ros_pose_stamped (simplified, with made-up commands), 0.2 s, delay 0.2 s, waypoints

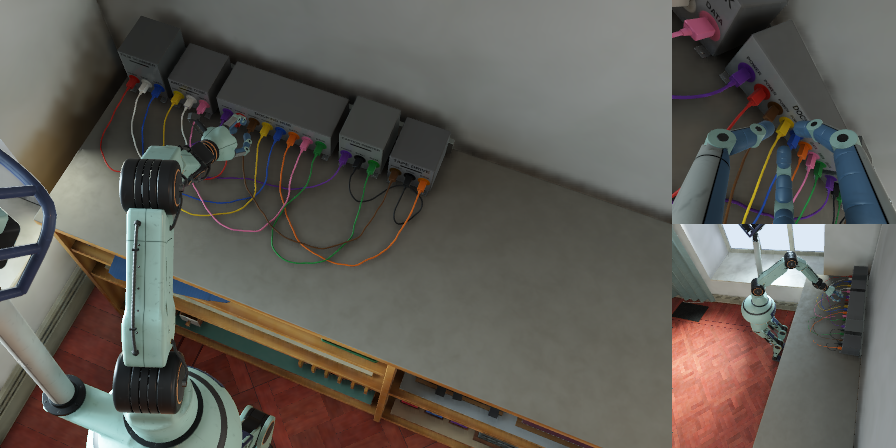R 673 154 929, 84 -10 -54, 16 -90 40, 27, tips 0 -21 147, 19 11 147, -19 11 146. Base. Camera -199 -447 2512, 40 15 -90, 36 -93 0
pose: {position: {x: 0.6729, y: 0.1539, z: 0.9289}, orientation: {x: 0.862, y: 0.168, z: 0.456, w: 0.146}}
gripper: {position: 0.0269}
thumb: {thumb_x: 0.0000, thumb_y: -0.0214, thumb_z: 0.1470}
index: {index_x: 0.0185, index_y: 0.0108, index_z: 0.1470}
middle: {middle_x: -0.0186, middle_y: 0.0107, middle_z: 0.1462}
base: {forward: 0.0000, left: 0.0000, turn_left: 0.000}

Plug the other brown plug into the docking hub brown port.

pose: {position: {x: 0.6365, y: 0.1409, z: 0.9476}, orientation: {x: 0.864, y: 0.056, z: 0.497, w: 0.059}}
gripper: {position: 0.0273}
thumb: {thumb_x: 0.0000, thumb_y: -0.0213, thumb_z: 0.1471}
index: {index_x: 0.0188, index_y: 0.0111, index_z: 0.1471}
middle: {middle_x: -0.0186, middle_y: 0.0104, middle_z: 0.1463}
base: {forward: 0.0000, left: 0.0006, turn_left: 0.000}
